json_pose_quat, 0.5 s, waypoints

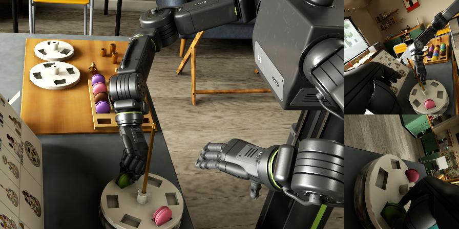R 463 128 68, 32 20 -92, -51 86 1, 11, tips 13 22 104, 12 55 106, 5 37 57, -9 35 51, -18 34 46. L 336 376 298, -3 -36 -93, -66 71 -25, 81, tips 13 10 103, 18 -89 104, 3 -90 105, -11 -90 102, -24 -88 86. Base. Camera 616 906 804, -24 -79 -57, -97 19 14
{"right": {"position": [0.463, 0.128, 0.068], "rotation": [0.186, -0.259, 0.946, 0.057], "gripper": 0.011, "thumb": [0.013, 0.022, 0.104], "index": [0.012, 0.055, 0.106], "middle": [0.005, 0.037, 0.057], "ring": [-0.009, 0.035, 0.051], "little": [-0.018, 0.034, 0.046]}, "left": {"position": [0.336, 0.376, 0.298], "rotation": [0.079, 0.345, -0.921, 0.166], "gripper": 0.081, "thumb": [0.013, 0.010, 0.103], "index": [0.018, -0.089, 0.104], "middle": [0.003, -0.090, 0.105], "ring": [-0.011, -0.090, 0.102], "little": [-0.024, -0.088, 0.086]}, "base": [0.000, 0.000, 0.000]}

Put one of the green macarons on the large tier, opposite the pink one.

{"right": {"position": [0.463, 0.128, 0.067], "gripper": 0.012, "thumb": [0.013, 0.021, 0.104], "index": [0.012, 0.056, 0.106], "middle": [0.005, 0.036, 0.057], "ring": [-0.008, 0.035, 0.051]}}
